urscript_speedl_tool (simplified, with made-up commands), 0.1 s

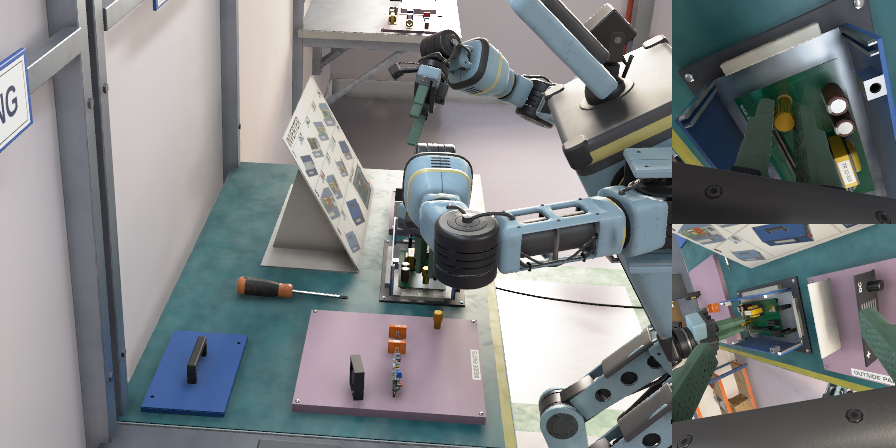R 187 699 2046, -29 65 -70, 5 74 67, 110. L 191 842 1664, 0 100 1, -76 -1 65, 17. Base. Camera 877, 1 41 91, 100 -3 0

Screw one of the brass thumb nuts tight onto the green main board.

right: speedl(in_tool([0.000, 0.000, 0.000, 0.00, 0.00, 0.00]), a=5)
right: rq_move(0)
left: speedl(in_tool([0.000, 0.000, 0.000, -0.01, 0.00, -0.05]), a=5)
left: rq_move(254)
set_base([0.000, 0.000, 0.00])
